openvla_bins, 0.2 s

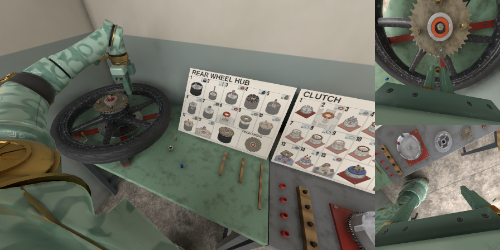R 522 252 16, 0 70 71, 82 40 -40, 110. L -255 -153 622, 0 71 70, -1 -70 71, 12. Base. Head 35 45. Camera 531, 0 -71 -71

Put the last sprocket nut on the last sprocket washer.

128 128 128 128 128 128 255 118 126 128 128 81 82 16 128 128 128 128 128
